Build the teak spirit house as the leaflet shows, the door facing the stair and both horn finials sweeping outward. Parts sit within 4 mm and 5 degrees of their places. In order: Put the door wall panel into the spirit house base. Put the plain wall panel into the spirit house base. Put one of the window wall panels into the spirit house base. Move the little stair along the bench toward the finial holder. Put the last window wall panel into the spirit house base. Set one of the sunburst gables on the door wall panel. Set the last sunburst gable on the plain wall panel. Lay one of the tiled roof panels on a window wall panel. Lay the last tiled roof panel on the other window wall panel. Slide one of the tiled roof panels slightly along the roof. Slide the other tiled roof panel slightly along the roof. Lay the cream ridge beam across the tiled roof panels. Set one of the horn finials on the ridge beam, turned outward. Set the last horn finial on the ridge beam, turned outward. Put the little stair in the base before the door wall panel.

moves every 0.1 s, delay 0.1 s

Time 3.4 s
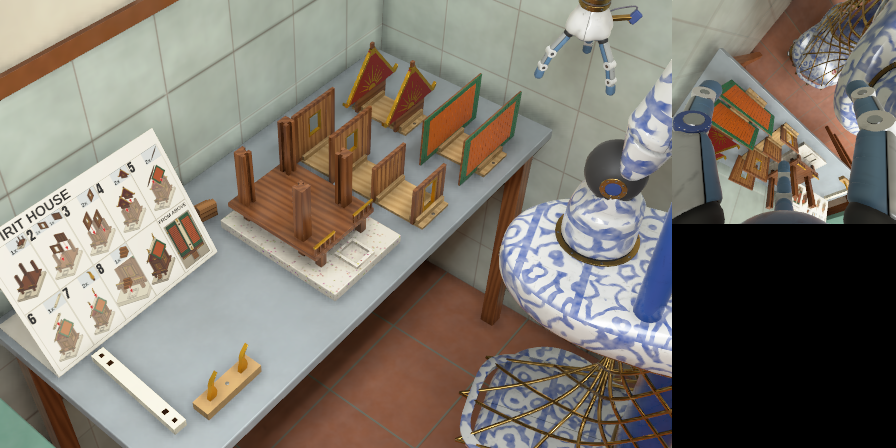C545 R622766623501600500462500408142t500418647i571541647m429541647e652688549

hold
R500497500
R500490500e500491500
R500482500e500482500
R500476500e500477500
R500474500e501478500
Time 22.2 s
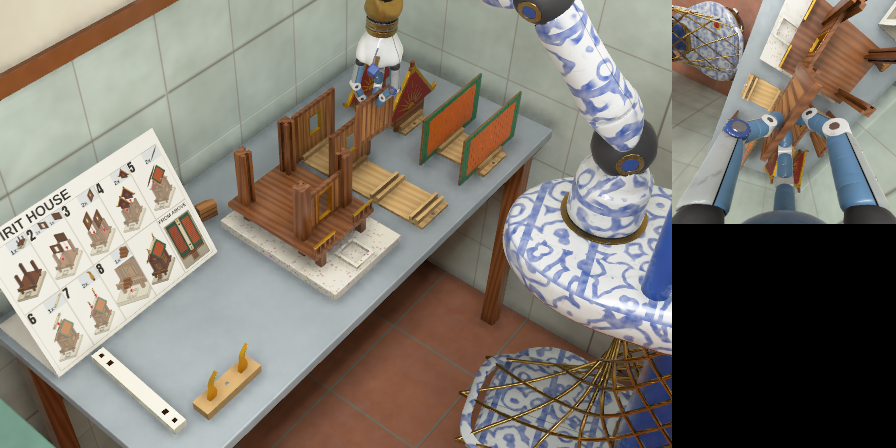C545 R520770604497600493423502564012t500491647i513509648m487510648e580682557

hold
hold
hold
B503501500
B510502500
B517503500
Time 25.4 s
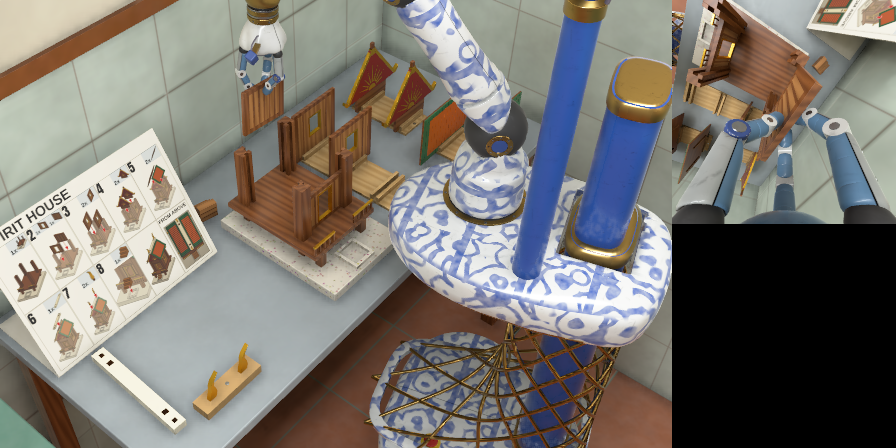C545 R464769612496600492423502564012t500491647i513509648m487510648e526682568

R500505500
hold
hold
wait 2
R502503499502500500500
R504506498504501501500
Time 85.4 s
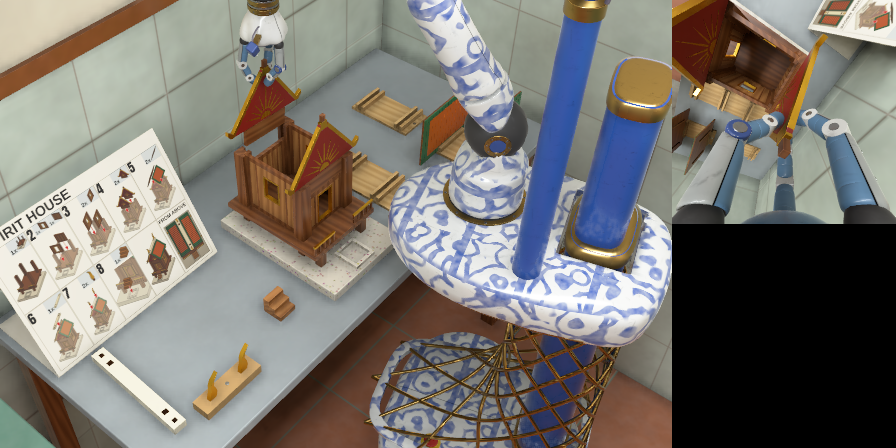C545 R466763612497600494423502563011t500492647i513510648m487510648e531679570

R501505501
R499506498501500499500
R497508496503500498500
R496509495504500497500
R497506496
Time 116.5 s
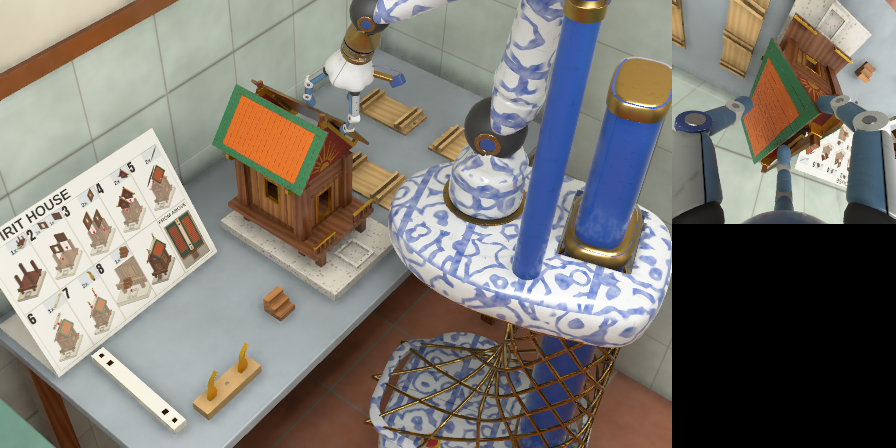C545 R501766593477596519438500422080t500452647i542524647m459524647e583670557

R500500500
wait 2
R505499496
R509497493
R508491493
R504486496i501500500
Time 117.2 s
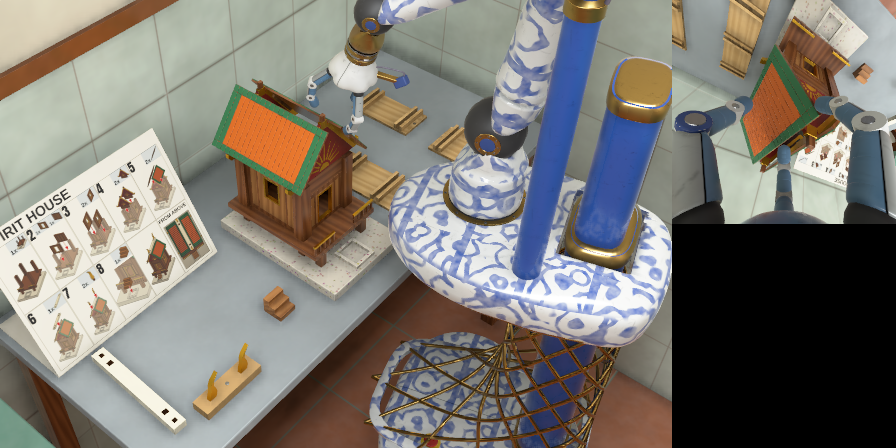C545 R503765591477595519438500422079t500452647i541524647m459524647e587671555

R500479500
R498477502
R498484502
R499494501
hold
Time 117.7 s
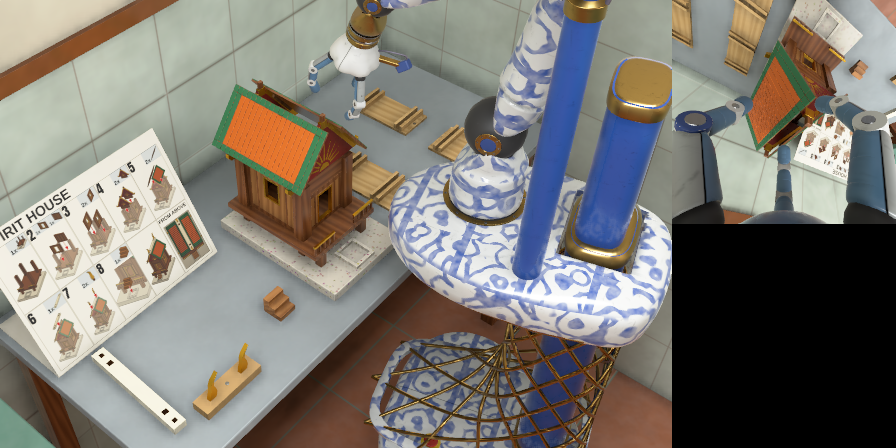C545 R503757591477596519438500422079t500452647i542524647m459524647e590672554

hold
R495494501
R488489503500500499500
R475486506497500496500
R463488509494500493500
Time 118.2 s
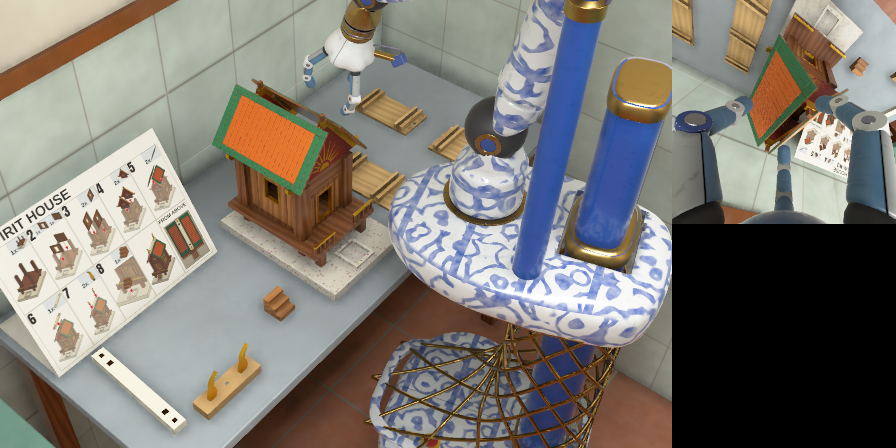C545 R498753592479596517438501422080t500452647i542524647m459524647e585670556

R456497511491500490500
R458508511490499488500
R466516509491499489500
R475519506493500491500
R486516503496500495500
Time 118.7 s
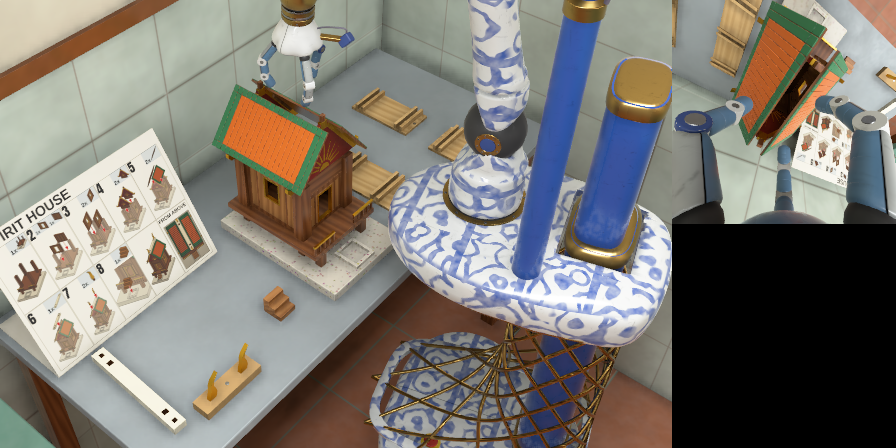C545 R480757596499600502438501421080t500452647i542524647m459524647e554671569

R494511502
R499506501
R500502500
hold
hold
hold
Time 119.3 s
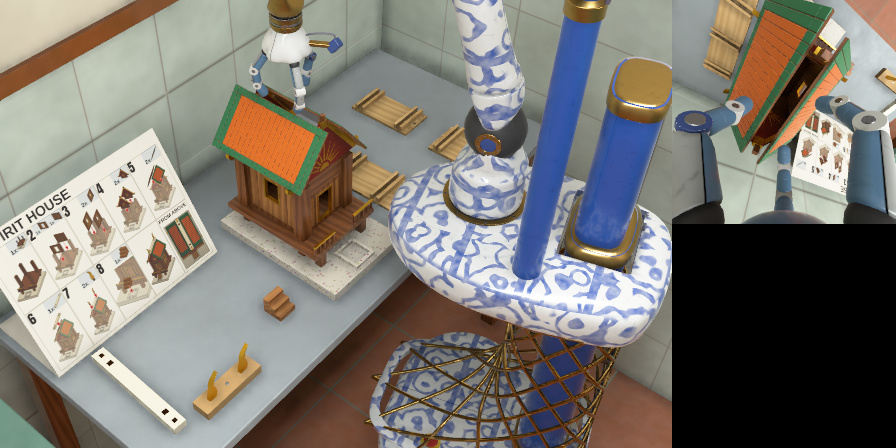C545 R478760597500600501438501421080t500452647i542524647m459524647e551672570

R497493502499500499500
R493487506497500497500
R483483515494501493500
R472483524491501489500
R465492530490500487500
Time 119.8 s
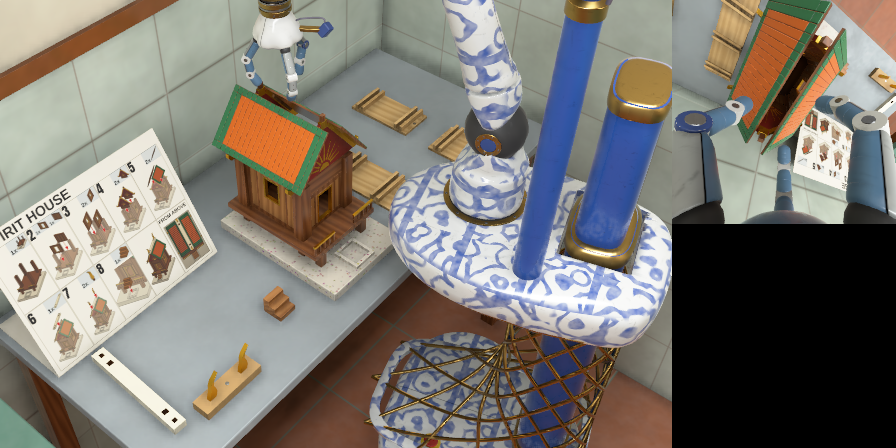C545 R472753602509599493438500422080t500452647i542524647m459524647e540676576

R464504531490500487500
R471515524493500491500
R480520517496500495500
R491516509498500498500
R497512504
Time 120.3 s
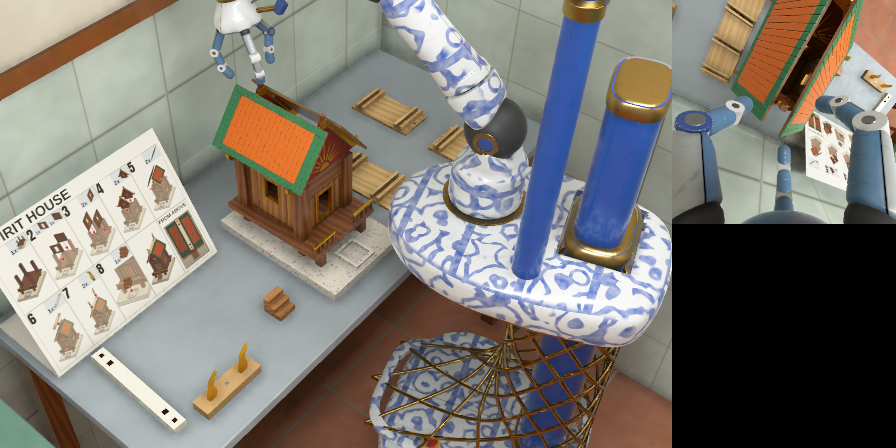C545 R459759613524596482438501422080t500452647i542524647m459524647e518694589

hold
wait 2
R500500500
hold
hold
R501505503
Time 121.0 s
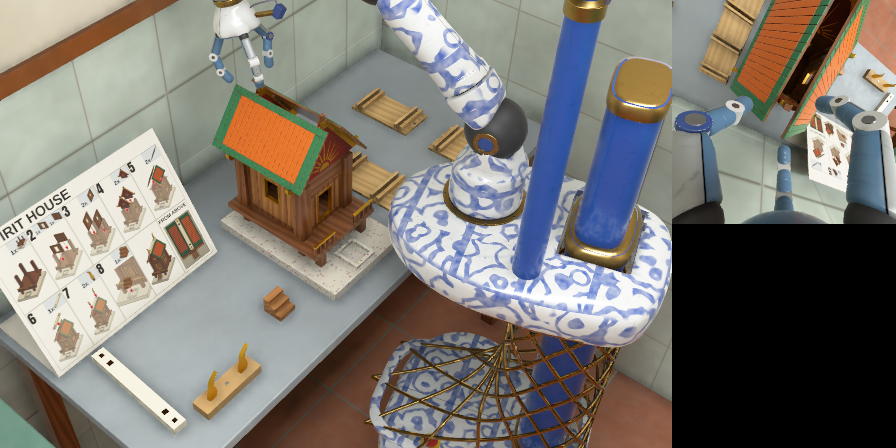C545 R459760613523596482438500422080t500452647i542524647m459524647e518694589

R502510506
R502513505
R502511501
R503507498
R505503496
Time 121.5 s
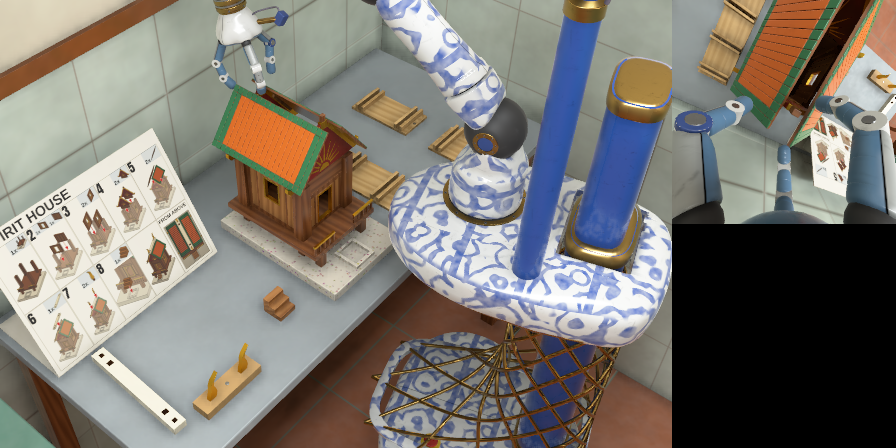C545 R460766614523596482438500422080t500452647i542524647m459524647e518694590

R506501496
R505500496
R505499496
R505499496
R505499496
